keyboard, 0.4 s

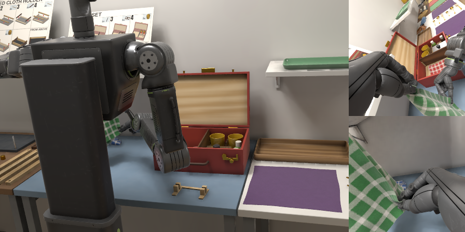R -266 514 1543, -82 47 31, 36 0 93, 0, tips 12 33 105, 20 38 104, 6 40 106, -8 36 47, -18 35 43. L -314 296 1544, 21 98 3, -97 21 -12, 0, tips 12 -33 105, 21 -38 104, 5 -42 106, -9 -36 47, -18 -35 43. Base. Camera 1468, -2 29 96, 100 8 0

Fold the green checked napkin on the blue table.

R> d3 r6 s2 i1 l2 L> a4 f3 w1 e1
